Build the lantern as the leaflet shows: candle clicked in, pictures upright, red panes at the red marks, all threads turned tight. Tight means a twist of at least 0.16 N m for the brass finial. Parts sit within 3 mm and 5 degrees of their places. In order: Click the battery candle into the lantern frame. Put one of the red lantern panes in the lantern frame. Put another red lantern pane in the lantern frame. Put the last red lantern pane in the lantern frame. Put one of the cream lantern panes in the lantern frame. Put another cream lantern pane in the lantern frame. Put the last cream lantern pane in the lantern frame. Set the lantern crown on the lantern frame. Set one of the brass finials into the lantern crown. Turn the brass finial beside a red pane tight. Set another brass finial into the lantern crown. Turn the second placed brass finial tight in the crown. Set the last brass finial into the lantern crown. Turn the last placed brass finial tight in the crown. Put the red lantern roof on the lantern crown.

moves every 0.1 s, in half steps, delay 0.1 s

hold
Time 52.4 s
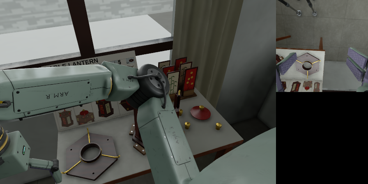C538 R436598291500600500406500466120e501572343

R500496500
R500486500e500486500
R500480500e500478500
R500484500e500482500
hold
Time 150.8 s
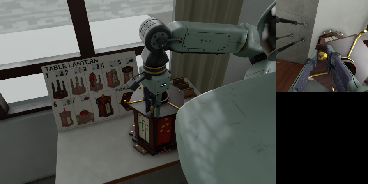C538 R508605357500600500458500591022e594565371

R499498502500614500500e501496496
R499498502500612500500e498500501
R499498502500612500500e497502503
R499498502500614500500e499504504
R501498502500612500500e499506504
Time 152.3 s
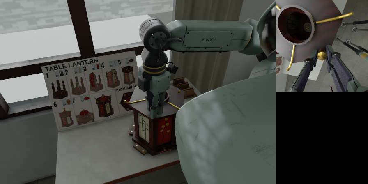C538 R507605357500600500549500413022e596559366

hold
hold
R502498501500454500510e488534534
R502498501500408500509
R499498502500388500500
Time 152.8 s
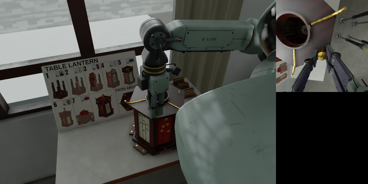C538 R507605357500600500550500413022e596561368

R498500499502386501500e461572562
R499500498500390500500e472548540
R500500500501390498500e488514513
R502500501501388498500e498496499
R500500500500388500500e503494497
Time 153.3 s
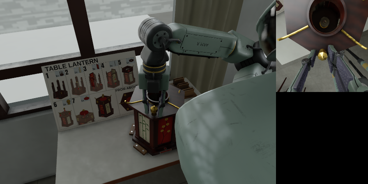C538 R507604358500600500600500498031e589575380

R500500500500390500500e503496497
R500500500500390500500e499504502
R500500500500388500500e499504502
R500500500500388500500e502498499
R500500500500388500500e503496497
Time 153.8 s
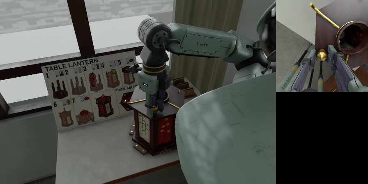C538 R507604358500600500554500584031e589575380

R501500498500388500500e503496497
R500500500500386500500e503496497
R500500500500388500500e499504504
R500500500500390500500e496506505
R500500500500388500500e499502502
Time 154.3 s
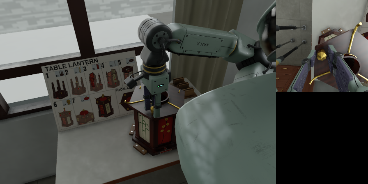C538 R507604357500600500455500589031e589574379

R500500500500390500500e503498497
R500500500500390500500e503496497
R500500500500386500500e499502502
R500500500500388500500e497504503
R500500500500388500500e498502501
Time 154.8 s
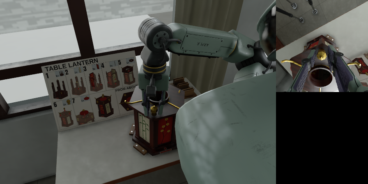C538 R507604357500600500400500508031e589574380

R500500500500388500500e501498498
R500500500500390500500e501494496
R500500500500390500500e501494496
R500500500500388500500e491514510
R500500500500402500469e491514510
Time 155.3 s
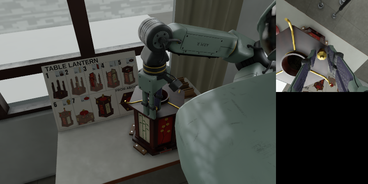C538 R507604357500600500442500419031e590574379

R499500502500480500500
R500500500501562498500e529442457
R500500500500602500500
R500500500500612500500e523450457
R500500500500614500500e509480482
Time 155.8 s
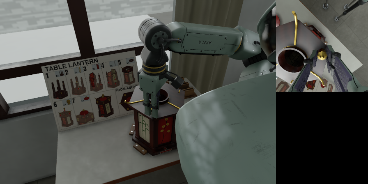C538 R507604358500600500441500419022e593567374

R500500500500614500500e501498498
R498498499500612500500e497502503
R498498499500612500500e501494496
R498498499500612500500e501494496
R498498499500614500500e500500500
